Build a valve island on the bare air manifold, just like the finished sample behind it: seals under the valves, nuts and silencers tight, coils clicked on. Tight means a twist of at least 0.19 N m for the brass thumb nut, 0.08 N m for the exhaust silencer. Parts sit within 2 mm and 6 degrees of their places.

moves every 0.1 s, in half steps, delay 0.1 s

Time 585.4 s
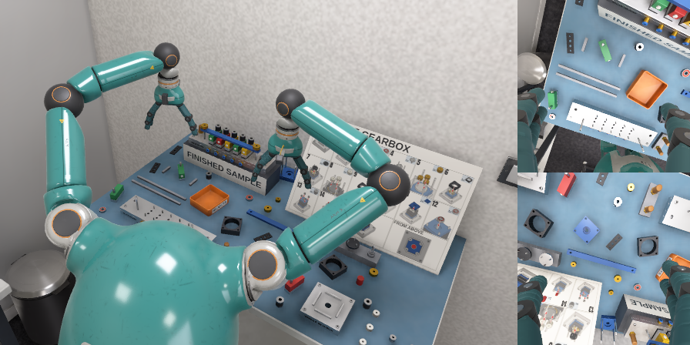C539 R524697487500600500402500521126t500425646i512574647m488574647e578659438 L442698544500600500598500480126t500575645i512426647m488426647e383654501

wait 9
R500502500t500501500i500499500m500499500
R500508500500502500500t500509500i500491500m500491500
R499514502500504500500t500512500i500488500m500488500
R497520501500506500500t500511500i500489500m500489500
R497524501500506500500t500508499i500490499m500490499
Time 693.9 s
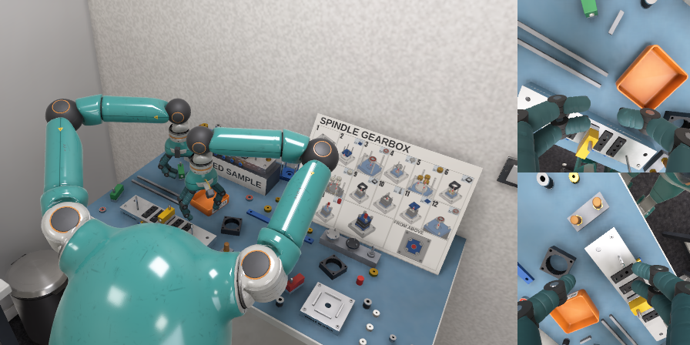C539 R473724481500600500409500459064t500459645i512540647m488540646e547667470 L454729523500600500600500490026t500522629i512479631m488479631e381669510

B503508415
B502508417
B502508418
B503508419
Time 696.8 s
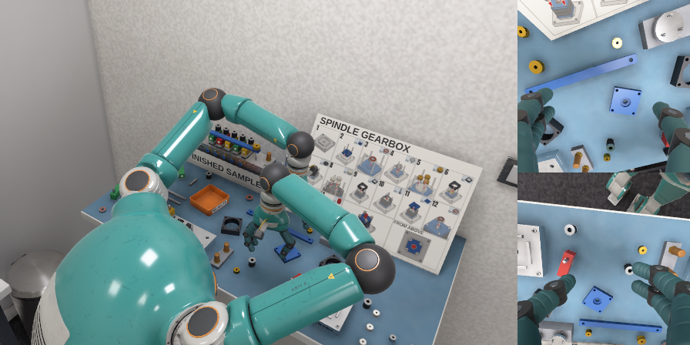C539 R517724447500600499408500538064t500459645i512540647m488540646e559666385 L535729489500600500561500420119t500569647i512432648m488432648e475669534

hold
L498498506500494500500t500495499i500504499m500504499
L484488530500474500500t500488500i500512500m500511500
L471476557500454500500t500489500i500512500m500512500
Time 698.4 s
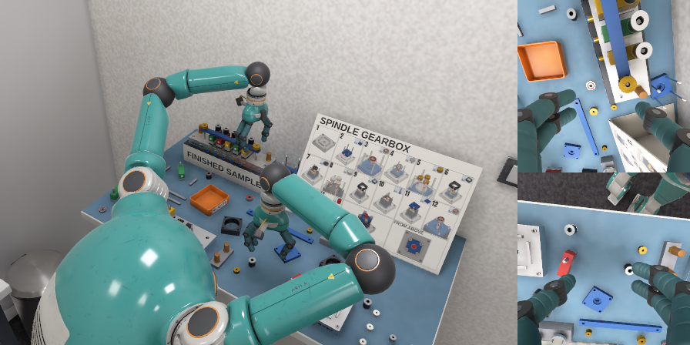C539 R517724447500600500408500538064t500459645i512540647m488540646e559667385 L503708550501600499566500575060t500541646i512464646m488464646e432670547

L452498593501422503500t500502499i500494500m500494500
L453500591501422503500t500502500
L453500591500422500500t500502500e478504500
L452500593500422500500
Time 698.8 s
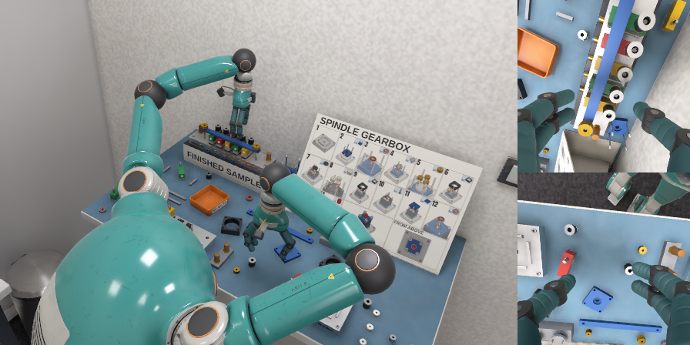C539 R517724447500600500408500539064t500459645i512540647m488540646e559666385 L493707570500600499513501599068t500543645i512458646m488458646e426672548

L453500591502426501500
L452506593502424501500
L455516592502424501500
L455534590500424500500
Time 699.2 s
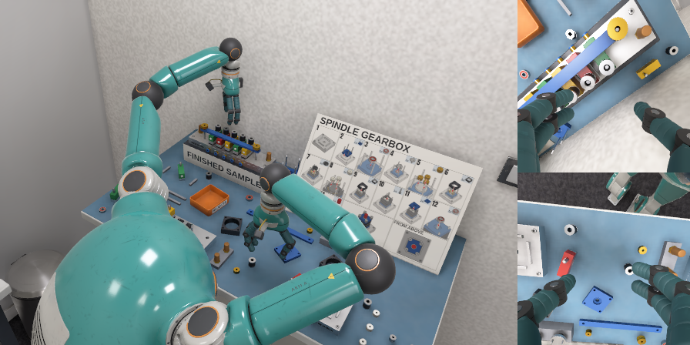C539 R517724447500600500408500538064t500459645i512540647m488540646e559666385 L482709590500600499457501590068t500543645i512458646m488458646e426674548

L459564581500432500500
L464588569502442501500
L470600559502450501500
L477598547502462501500
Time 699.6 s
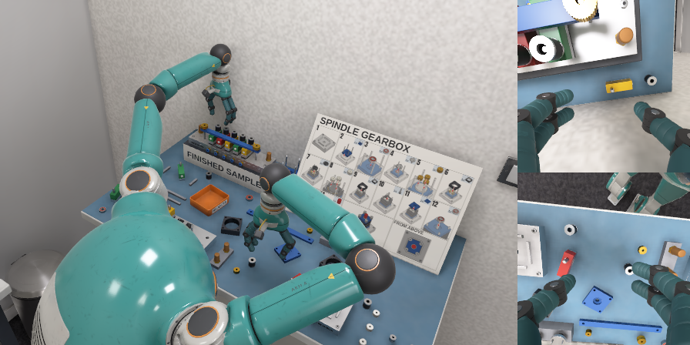C539 R517724447500600500408500538064t500459645i512540647m488540646e559666385 L475723604500600499424500565068t500543645i512458646m488458646e426677549

L486584529502476501500e503512503
L494564515501488498500
L499532504501496498500
L499512502
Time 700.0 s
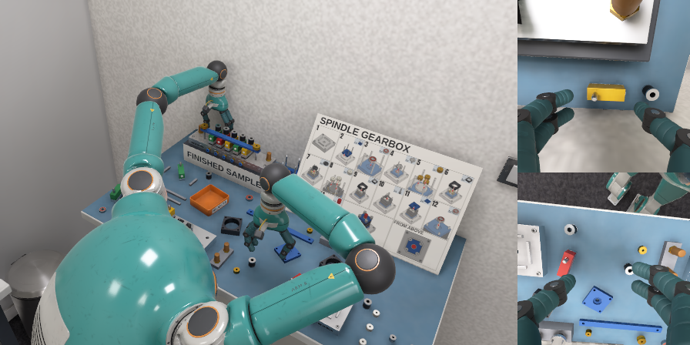C539 R517724447500600499408500538064t500459645i512540647m488540646e559667385 L472740610500600500415500552068t500543645i512458646m488458646e427680550

hold
hold
L497514501
L497528503
L497534501
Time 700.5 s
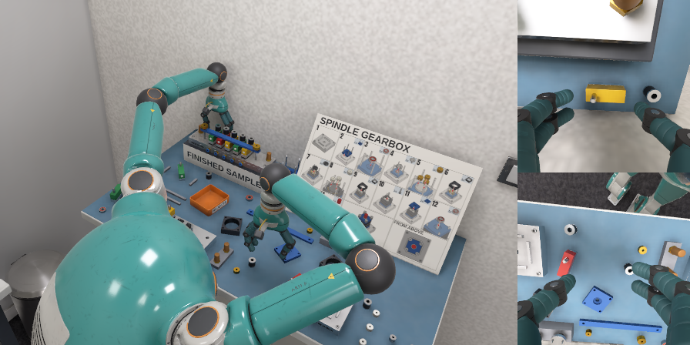C539 R517724447500600500408500538064t500459645i512540647m488540646e559666385 L472742610500600500415500552068t500543645i512458646m488458646e427681550

L500532500
L500530500
L500528500
L500518500
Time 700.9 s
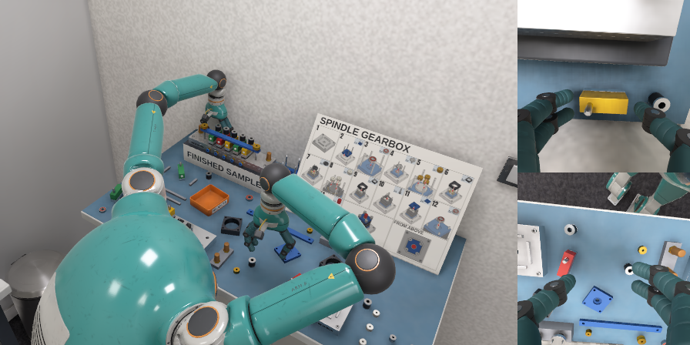C539 R517724447500600499408500538064t500459645i512540647m488540646e559666385 L472748610500600500415500552068t500543645i512458646m488458646e427682551

hold
hold
hold
Lt500495500i500505500m500505500
hold
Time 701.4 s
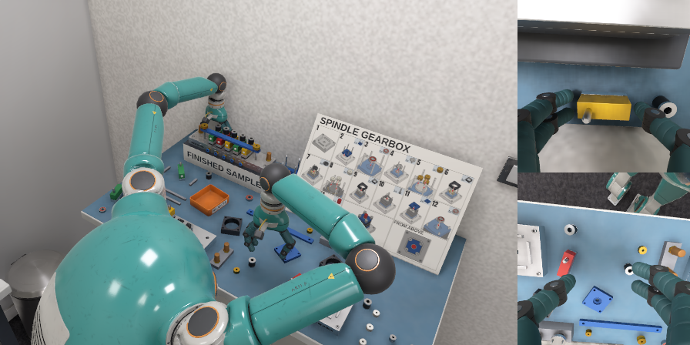C539 R517724447500600499408500538064t500459645i512540647m488540646e559666385 L472750610500600500415500552068t500543645i512458646m488458646e427683551

Lt500495500i500505500m500505500
Lt500495500i500505500m500505500
Lt500495500i500505500m500505500
Lt500495500i500505500m500505500
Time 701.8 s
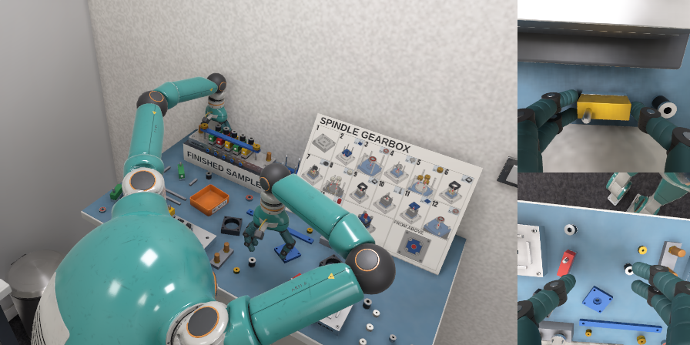C539 R517724447500600499408500538064t500459645i512540647m488540646e559666385 L472750610500600500415500552054t500536646i512465647m488465646e427683551

Lt500499500i500501500m500505500
Lt500497500i500502500m500501500
Lt500493498i500505499m500504499
Lt500488498i500508499m500507499
L500484500i500509499m500508499
L501452498t500489498i500510499m500509499
L501424492t500489498
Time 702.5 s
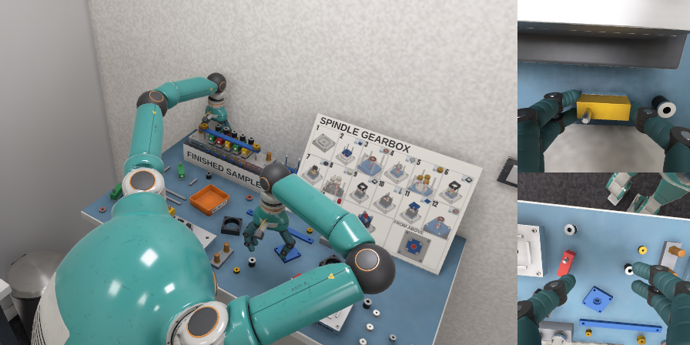C539 R517724447500600499408500538064t500459645i512540647m488540646e559667385 L472748610500600500415500552051t500534645i512466647m488466646e427682551

L503412482
L506406468
L512398455
L513394445
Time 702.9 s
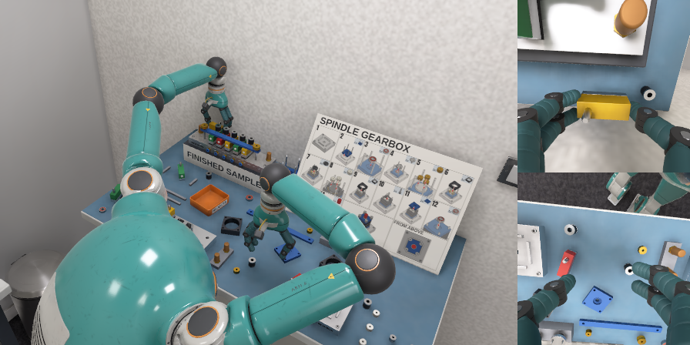C539 R517724447500600499408500538064t500459645i512540647m488540646e559666385 L473729605500600500415500552051t500534645i512466647m488466647e423678549

L513394441
L512410444
L513434451
L514460450
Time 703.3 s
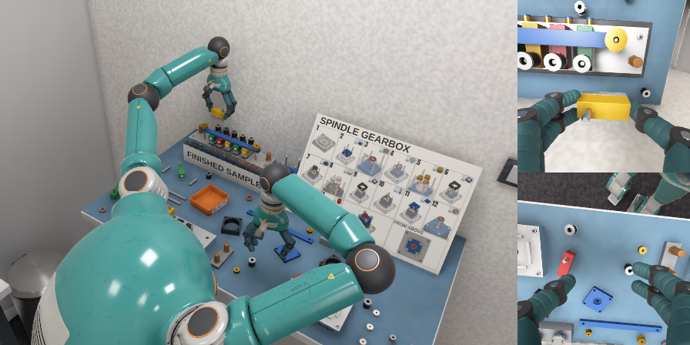C539 R517724447500600499408500538064t500459645i512540647m488540646e559666385 L475709594500600501415500552051t500534645i512466647m488466647e422675548

L516482439
L516496427
L521500416
L519502419497502501500
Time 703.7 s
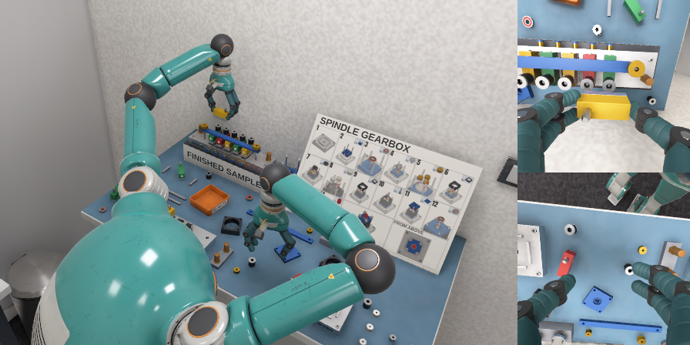C539 R517724447500600499408500538064t500459645i512540647m488540646e559667385 L479704579500600501415500552051t500534645i512466647m488466647e418675547

L515504437
L515516441498500499500
L518530428
L519540421
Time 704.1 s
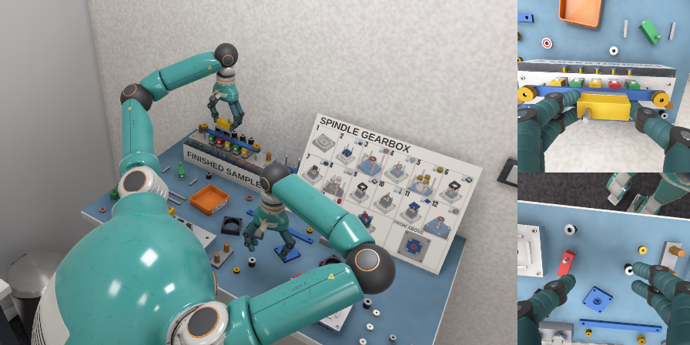C539 R517724447500600499408500538064t500459645i512540647m488540646e559666385 L482706566500600501415500552051t500534645i512466647m488466647e416676547

L516544433
L514554443
L515566448
L512570453
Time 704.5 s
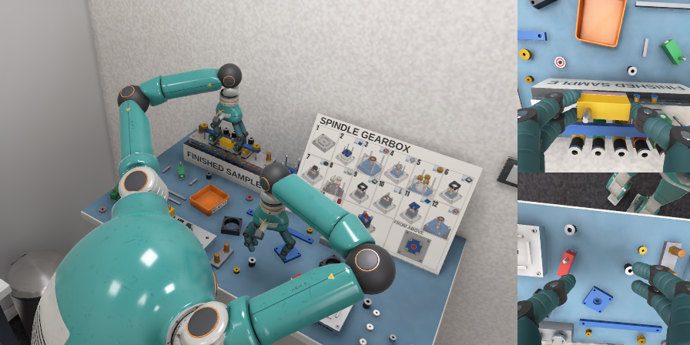C539 R517724447500600499408500538064t500459645i512540647m488540646e559666385 L486717550500600501415500552051t500534645i512466647m488466647e414678547

L511562457
L506542470
L503518486
L501504498
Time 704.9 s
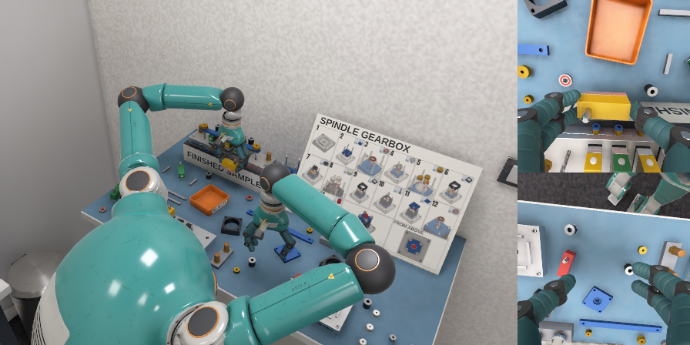C539 R517724447500600499408500538064t500459645i512540647m488540646e559666385 L488729542500600500415500553051t500534645i512466647m488466647e414678547

hold
hold
L500500500 B500499503
B498496513
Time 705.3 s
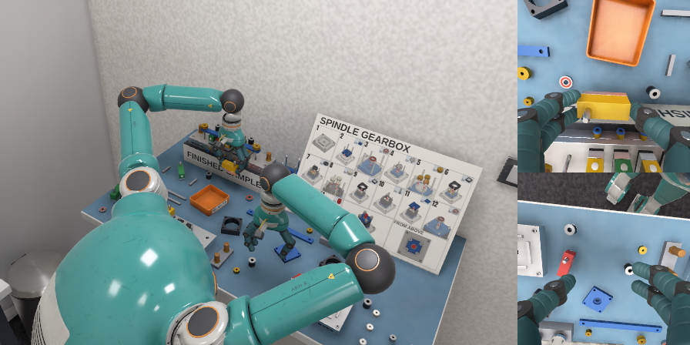C539 R517724447500600499408500538064t500459645i512540647m488540646e559666385 L488729542500600500415500552051t500534645i512466647m488466647e414678547

B496492528
B495487542
B494484553
B493481563
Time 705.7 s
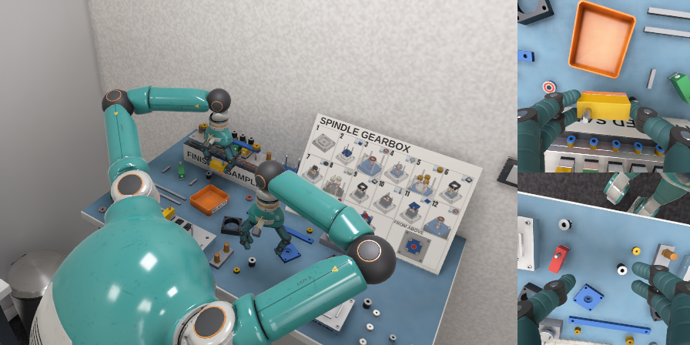C539 R513724450500600499404500529064t500459645i512540647m488540646e561666391 L476729541500600500410500544051t500534645i512466647m488466647e404678541

B493479570
B492478573
B492478573
B492478571
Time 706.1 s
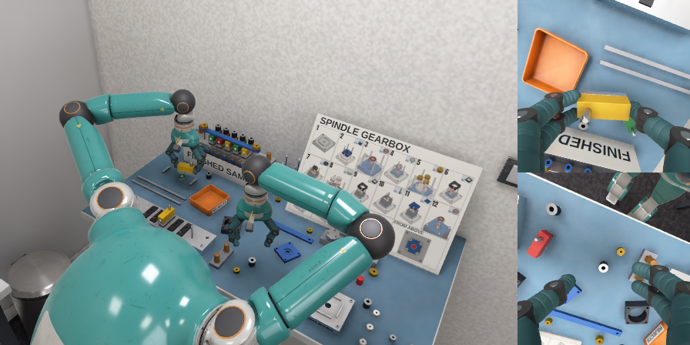C539 R505724454500600499400500509064t500459645i512540647m488540646e564666406 L449729536500600500403500524051t500534645i512466647m488466647e380678522

B493480565
B494483555
L499500502499500502500 B495487544
L499500502 B497491531
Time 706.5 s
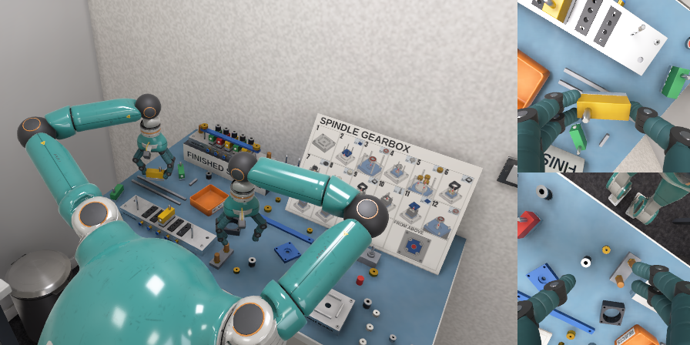C539 R497724457500600499400500490064t500459645i512540647m488540646e564666421 L428729527500600500400500506051t500534645i512466647m488466647e361678499

B498495517
hold
hold
hold
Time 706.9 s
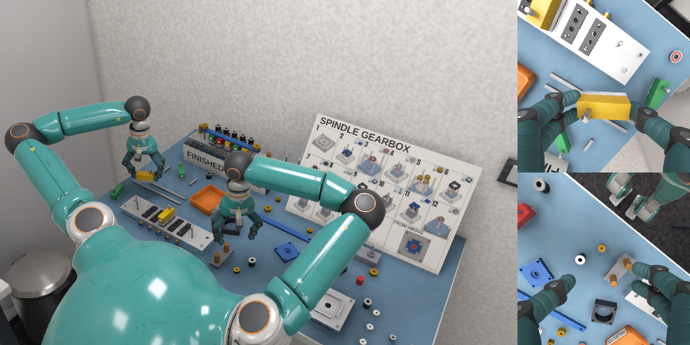C539 R495724457500600500401500486064t500459645i512540647m488540646e563666426 L422729524500600500400500502051t500534645i512466647m488466647e356678491

hold
hold
L511500500500524500500
L520500499500550500500
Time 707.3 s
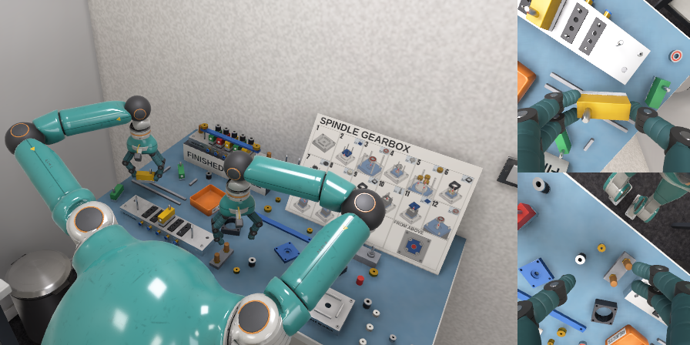C539 R495724457500600500401500486064t500459645i512540647m488540646e563666426 L423729524500600500400500509051t500534645i512466647m488466647e357678492

L528500500500568500500
L532500500500578500500
L533502498500582500500
L532502496500580500500
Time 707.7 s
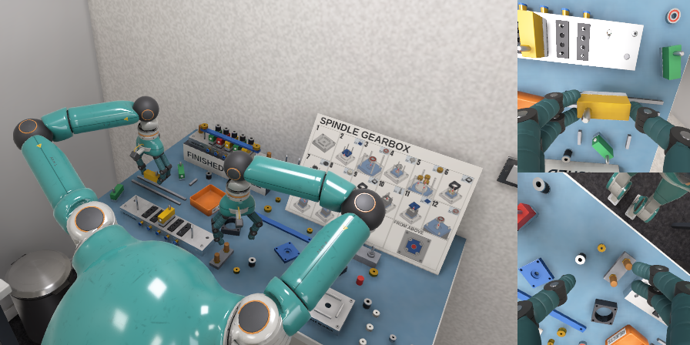C539 R495724457500600500401500486064t500459645i512540647m488540646e563666426 L430729524499600500420500559051t500534645i512466647m488466647e361677496

L532500496503582499500
L532502496503582499500
L533502494500582500500e524490514
L532500491500582500500
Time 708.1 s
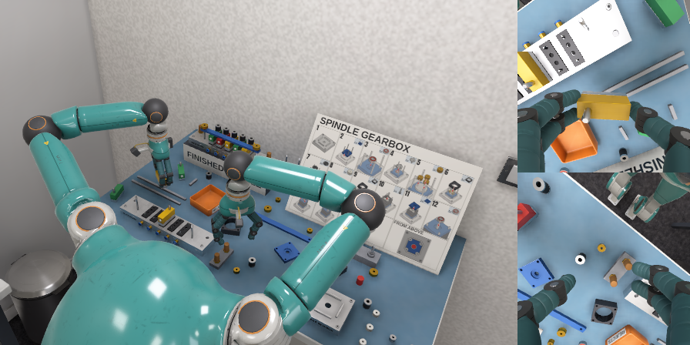C539 R495724457500600500401500486064t500459645i512540647m488540646e563667426 L437730523500600500468500595051t500534645i512466647m488466647e366676499

L532498489500582500500
L530502489500582500500
L530502489500580500500
L529502486500580500500
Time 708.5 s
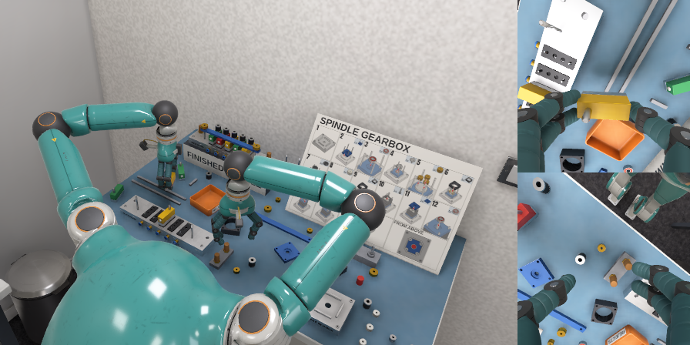C539 R495724457500600500401500486064t500459645i512540647m488540646e563667426 L443730521500600500521500598051t500534645i512466647m488466647e370676501

L528502483500582500500e520494510
L525502480500582500500
L523500479501582498500
L524502477501582498500
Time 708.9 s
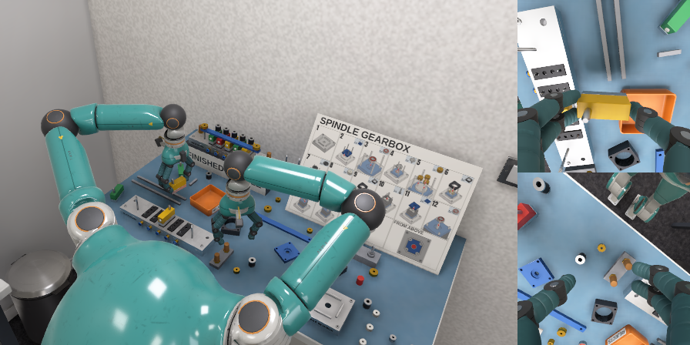C539 R495724457500600500401500486064t500459645i512540647m488540646e563666426 L449730517500600500578500562051t500534645i512466647m488466647e376675504

L523502475500582500500
L519500473500580500500e517496507
L517500473500580500500e513496505
L516500472500582500500e513498505
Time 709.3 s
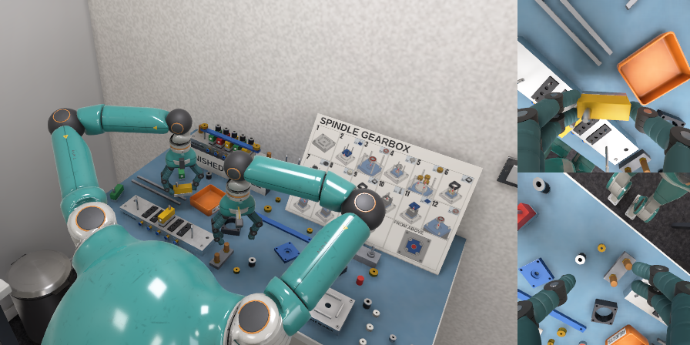C539 R495724457500600500401500486064t500459645i512540647m488540646e563666426 L453731512500600500599500513051t500534645i512466647m488466647e379675506

L512502470500582500500e513500505
L510502470500582500500e509498504
L508502469500582500500
L506502468500582500500
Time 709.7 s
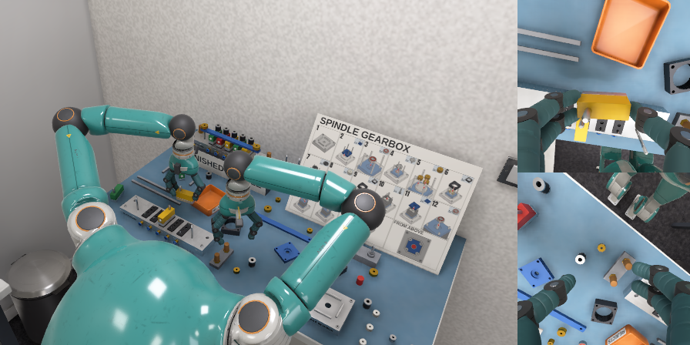C539 R495724457500600500401500486064t500459645i512540647m488540646e563666426 L456731505500600500589500454051t500534645i512466647m488466647e381675507

L506502468500582500500
L504502467500580500500
L503502467500580500500
L500502468500580500500e508498501
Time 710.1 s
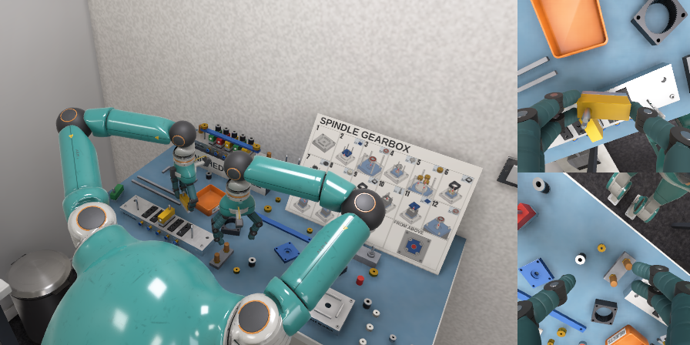C539 R495724457500600500401500486064t500459645i512540647m488540646e563666426 L457732498500600500546500411051t500534645i512466647m488466647e383676508

L500504468500582500500e506496500
L500504468500582500500e506500502
L497506469498580499500e506504502
L497512471497572501500e507506505
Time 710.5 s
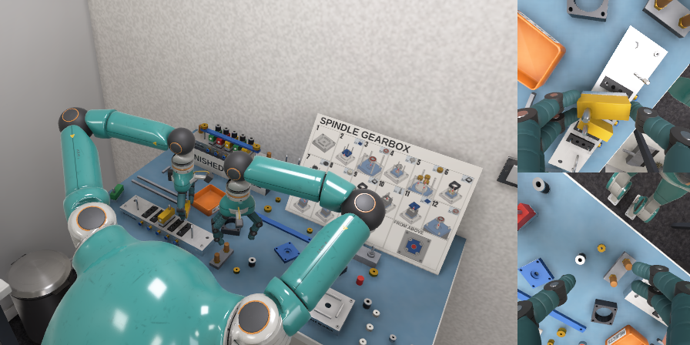C539 R495724457500600500401500486064t500459645i512540647m488540646e563667426 L457733490500600500480500402051t500534645i512466647m488466647e385676509

L499526476500560500500e509508506
L499534482500544500500
L497524490500524500500
hold
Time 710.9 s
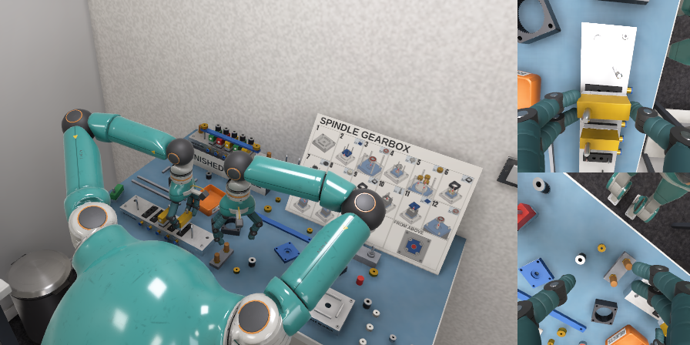C539 R495724457500600500401500486064t500459645i512540647m488540646e563666426 L456738486500600500448500415051t500534645i512466647m488466647e386678510

hold
hold
L501502503
L501506503
L501510503500498500500
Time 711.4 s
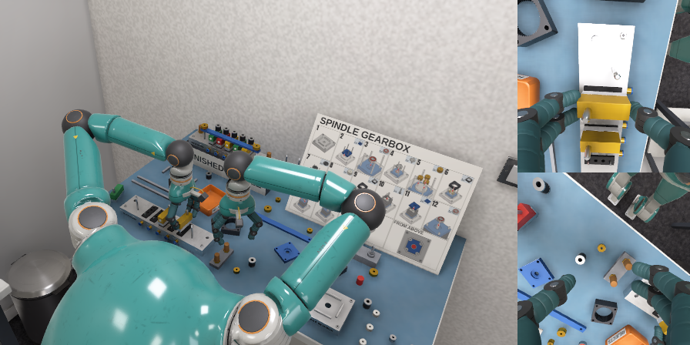C539 R495724457500600500401500486064t500459645i512540647m488540646e563666426 L457739487500600500448500415051t500534645i512466647m488466647e386678510

L499510502
L499510502
L500510500
L500510500
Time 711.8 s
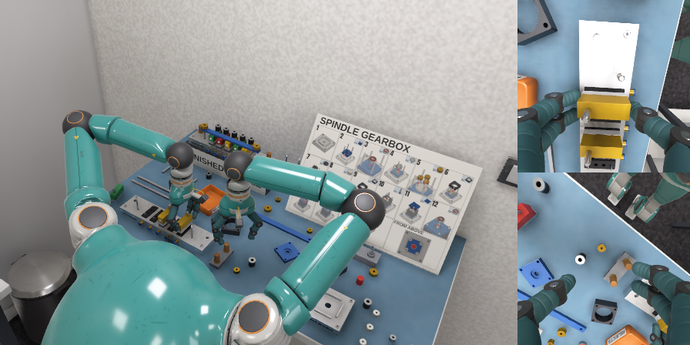C539 R495724457500600500401500486064t500459645i512540647m488540646e563666426 L457741487500600500449500414051t500534645i512466647m488466647e386679510

L500510500
L500510500
hold
hold
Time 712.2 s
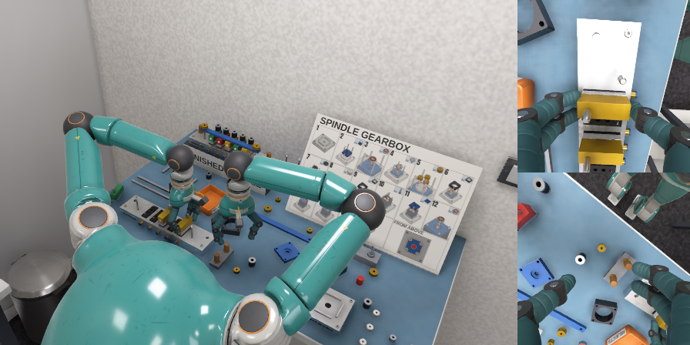C539 R495724457500600500401500486064t500459645i512540647m488540646e563666426 L457743487500600500449500414051t500534645i512466647m488467647e386680511

L499500502
hold
hold
L500500500
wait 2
Lt500495499i500505499m500505499
Lt500499500i500501500m500501500
Lt500501500i500498500m500498500
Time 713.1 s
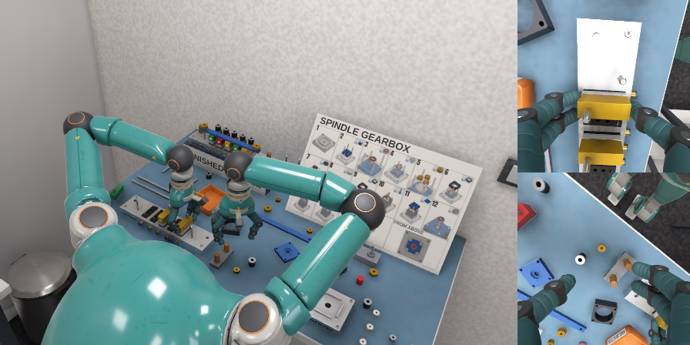C539 R495724457500600500401500486064t500459645i512540647m488540646e563666426 L457743487500600500449500414051t500535645i512466647m488466647e386680511

Lt500502500i500497500m500497500
Lt500503500i500496500m500496500
Lt500505500i500495500m500495500
hold
Li500498500
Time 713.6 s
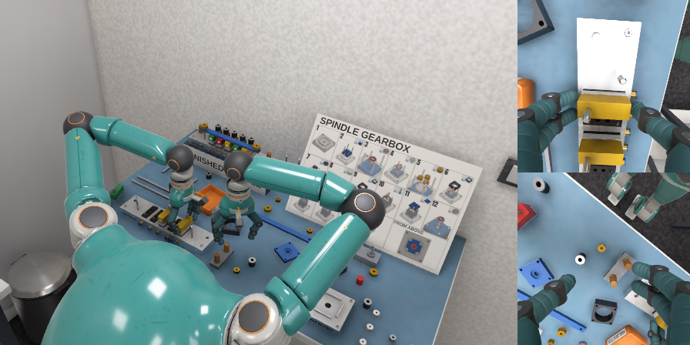C539 R495724457500600500401500486064t500459645i512540647m488540646e563666426 L457743487500600500449500414059t500539646i512462647m488462647e386680511

Lt500501500
hold
L500482500
L500450500
L499428502t500502500i500497500m500497500
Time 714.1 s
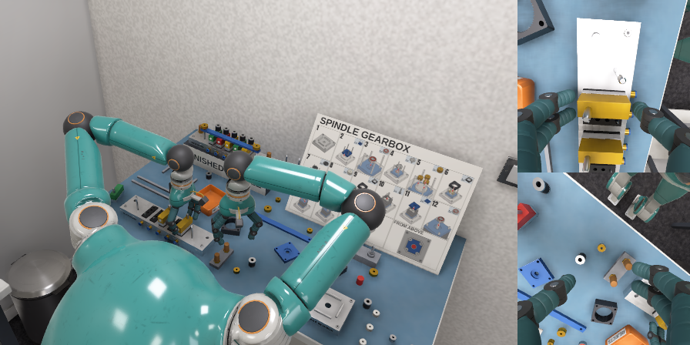C539 R495724457500600500401500486064t500459645i512540647m488540646e563666426 L457740487500600500449500414064t500541646i512460647m488460647e386678510

L494424504
L480438513500498500500t500502500
L461460527500494500500
L437482544499490502500
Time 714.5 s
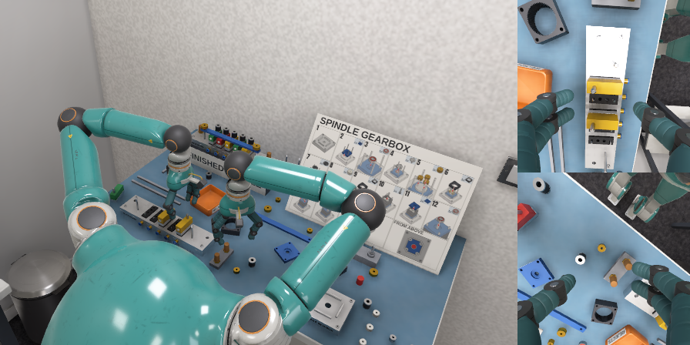C539 R495724457500600500401500486064t500459645i512540647m488540646e563666426 L455727488500600500449501414068t500543646i512458647m488458647e383675508

L414498558499488502500
L400508567500486500500
L396510570500486500500
L396510570500486500500
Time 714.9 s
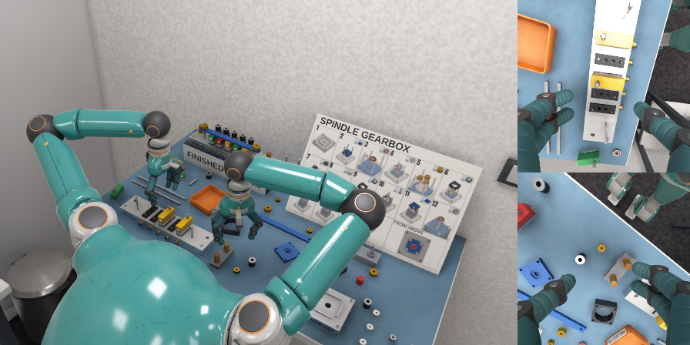C539 R495724457500600500401500486064t500459645i512540647m488540646e563666426 L435725502500600500458500409068t500543646i512458647m488458647e359678494

L396512572502484501500
L398516571502484501500
L398524571499486502500e460508449
L407530564499488502500e470510462
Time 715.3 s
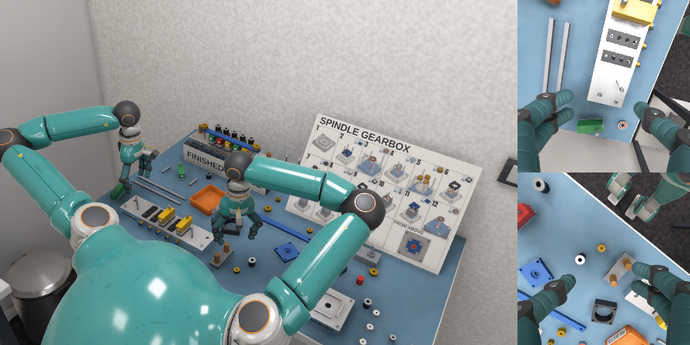C539 R495724457500600500401500486064t500459645i512540647m488540646e563666426 L412728517500600500469500405068t500543646i512458647m488458647e347679480

L423532553502490501500
L446536537504492501500
L470546520
L490540509502498501500
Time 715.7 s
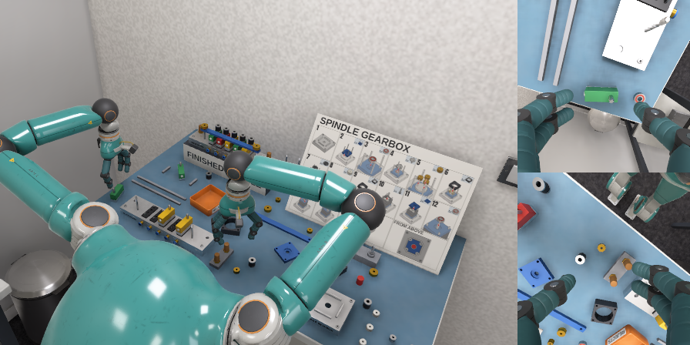C539 R495724457500600500401500486064t500459645i512540647m488540646e563666426 L398735527500600500475500403068t500543646i512458647m488458647e344679475

L497520503
L500504500500500500500
hold
hold
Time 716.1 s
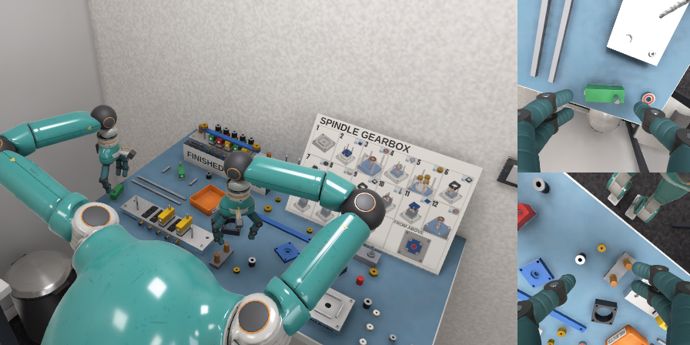C539 R495724457500600500401500486064t500459645i512540647m488540646e563666426 L397740528500600500476500403068t500543646i512458647m488458647e344679475

L502502501
L500506500
L501510498
L501512498
L501512498
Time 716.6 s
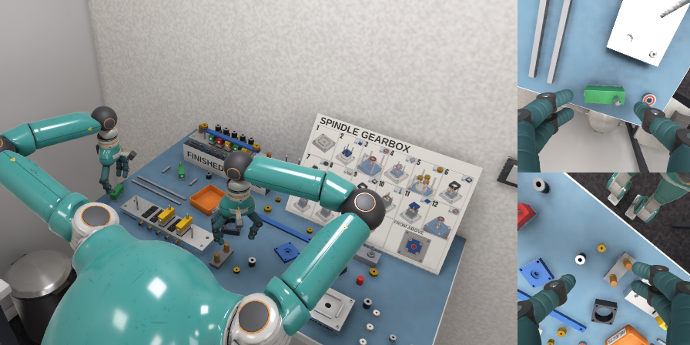C539 R495724457500600500401500486064t500459645i512540647m488540646e563666426 L397741527500600500476500403068t500543646i512458647m488458647e344679475

L499512497
L498512499
L500512500
L500510500
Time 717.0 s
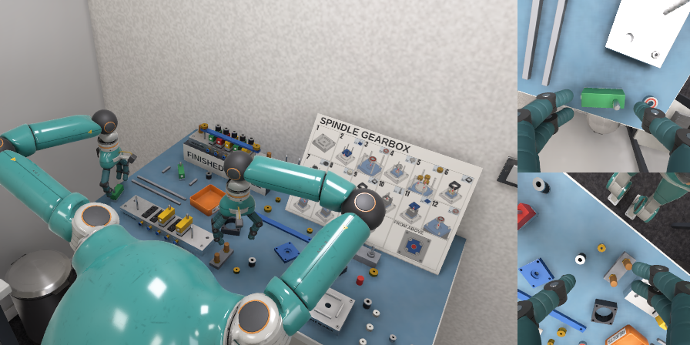C539 R495724457500600500401500486064t500459645i512540647m488540646e563666426 L397744527500600500476500403068t500543646i512458647m488458647e344679475

L500510500
L500512500
L500512500
L500512500
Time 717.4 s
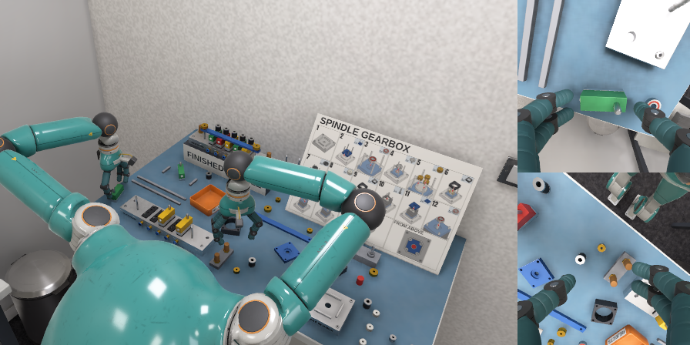C539 R495724457500600500401500486064t500459645i512540647m488540646e563666426 L397746527500600500476500403068t500543646i512458647m488458647e344679475

L500512500
L500512500
L500510500
L500510500
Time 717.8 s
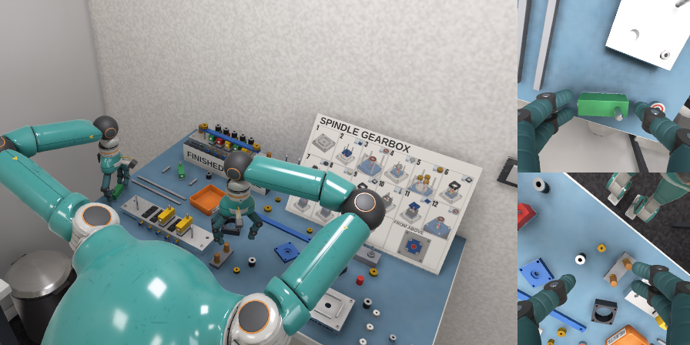C539 R495724457500600500401500486064t500459645i512540647m488540646e563666426 L397749527500600500476500403068t500543646i512458647m488458647e344679476

L500510500
hold
hold
hold
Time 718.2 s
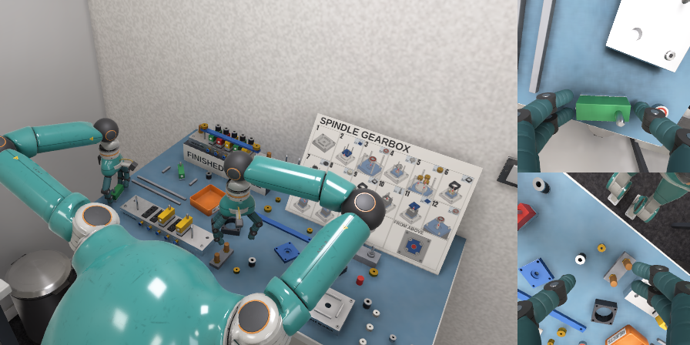C539 R495724457500600500401500486064t500459645i512540647m488540646e563666426 L397751527500600500475500403068t500543646i512458647m488458647e344679476

Lt500495500i500505500m500505500
hold
Lt500495500i500505500m500505500
Lt500495500i500505500m500505500
Lt500495500i500505500m500505500
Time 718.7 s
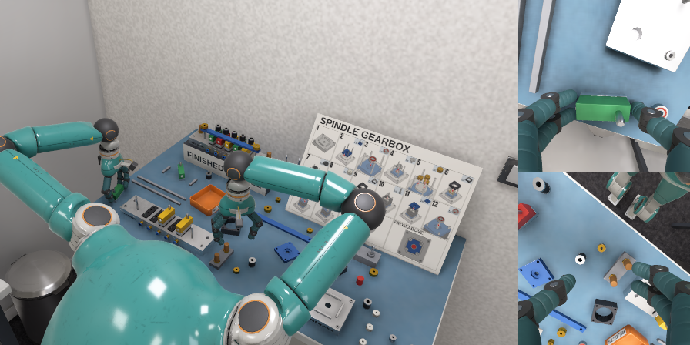C539 R495724457500600500401500486064t500459645i512540647m488540646e563666426 L397751527500600500475500403059t500538646i512462647m488462647e344679476

Lt500495500i500505500m500505500
Lt500495500i500501500m500505500
Lt500496499i500503499m500503499
Lt500492498i500506499m500505499
Lt500489497i500510498m500508498
L500482500
